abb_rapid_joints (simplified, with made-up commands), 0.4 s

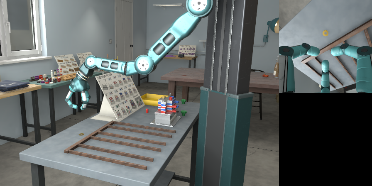R joints 48 36 61 14 -60 158, 469 -400 942, 0 1 -100, -88 48 1, 30, tips 0 -24 136, 20 11 137, -20 12 137. Torso joints 799. Base. Camera 896 845 1316, -51 -83 -22, -85 53 1
MoveAbsJ [48.3,35.8,61.0,14.4,-59.7,157.6], v10, fine, tool0;
g_MoveTo 29.8;
Set_thumb [0.0,-23.6,136.4];
Set_index [19.8,11.4,136.8];
Set_middle [-20.0,11.6,136.9];
Set_torso [799.2];
Set_base [0.0,0.0,0.0];

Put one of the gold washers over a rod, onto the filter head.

MoveAbsJ [48.2,36.5,59.2,12.4,-57.3,160.3], v20, fine, tool0;
g_MoveTo 30.2;
Set_thumb [0.0,-23.5,136.4];
Set_index [20.1,11.6,137.1];
Set_middle [-20.4,11.8,137.2];
